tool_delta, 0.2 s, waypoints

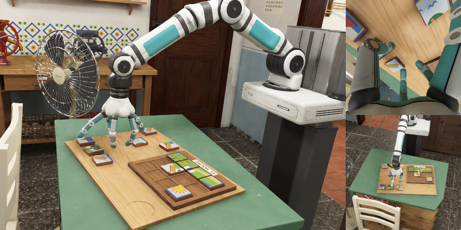R -154 431 977, -2 100 -2, 54 -1 -84, 67, tips 0 -43 147, 112 -36 129, 24 33 147, -24 33 147, -112 -36 129. Base. Camera 500, 3 32 95, 100 -8 0

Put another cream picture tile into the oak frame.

R473450502500499501499t500499500i500500500m500499500r500500500l500500500 B500500500
